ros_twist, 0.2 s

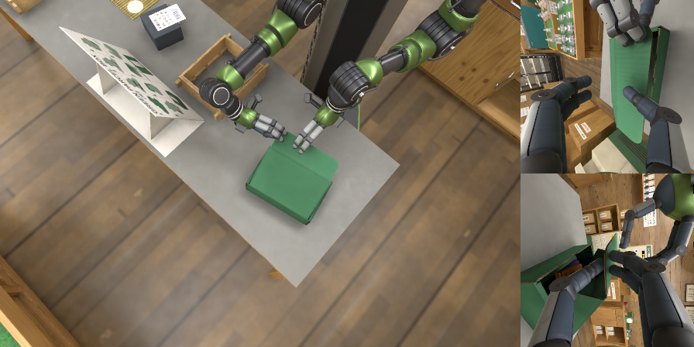R 409 -229 179, 31 94 -16, 13 12 98, 3, tips 0 -11 145, 12 11 146, -12 9 146. L 448 -163 229, 59 -45 -67, -54 40 -74, 44, tips 0 31 145, 12 -30 146, -12 -30 147. Base. Camera 831 -288 1167, -29 1 -96, -12 99 5

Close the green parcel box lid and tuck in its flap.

right_twist: {linear: {x: -0.008, y: -0.017, z: 0.003}, angular: {x: 0.01, y: 0.00, z: 0.02}}
right_gripper: {position: 0.027}
right_thumb: {thumb_x: 0.000, thumb_y: -0.062, thumb_z: 0.005}
right_index: {index_x: 0.000, index_y: 0.043, index_z: 0.005}
right_middle: {middle_x: 0.000, middle_y: 0.056, middle_z: 0.005}
left_twist: {linear: {x: 0.000, y: 0.000, z: 0.000}, angular: {x: 0.00, y: 0.00, z: 0.00}}
left_gripper: {position: 0.044}
left_thumb: {thumb_x: 0.000, thumb_y: 0.000, thumb_z: 0.000}
left_index: {index_x: 0.000, index_y: 0.000, index_z: 0.000}
left_middle: {middle_x: 0.000, middle_y: 0.000, middle_z: 0.000}
cmd_vel: {linear: {x: 0.000, y: 0.000}, angular: {z: 0.00}}
